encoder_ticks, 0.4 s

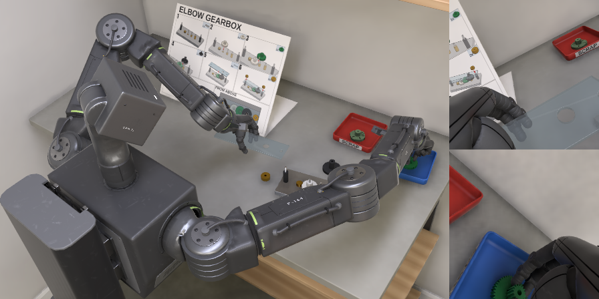R joints 94 32 -112 45 96 -42 17, 732 -313 877, 0 -1 -100, 100 -1 0, 10, tips 13 27 105, 20 51 105, 5 49 106, -8 33 55, -18 33 50. L joints 123 23 -119 126 66 -68 128, 460 20 953, 6 -22 -97, -97 -26 0, 35, tips 12 -12 104, 19 -64 105, 6 -56 105, -9 -36 47, -18 -35 43. Torso joints 643. Base. Camera -303 -671 1909, 51 52 -69, 66 -75 -8
3112,2410,770,2561,3140,1571,2243,10,13,27,105,20,51,105,5,49,106,-8,33,55,-18,33,50,3448,2315,698,3480,2795,1277,3508,35,12,-12,104,19,-64,105,6,-56,105,-9,-36,47,-18,-35,43,643,0,0,2048

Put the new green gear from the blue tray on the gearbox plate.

3117,2412,770,2566,3139,1567,2246,0,14,37,102,20,47,104,5,44,104,-8,33,53,-17,33,48,3449,2315,698,3480,2795,1278,3508,20,13,-23,103,20,-59,104,5,-51,103,-9,-36,47,-18,-35,43,643,0,0,2048
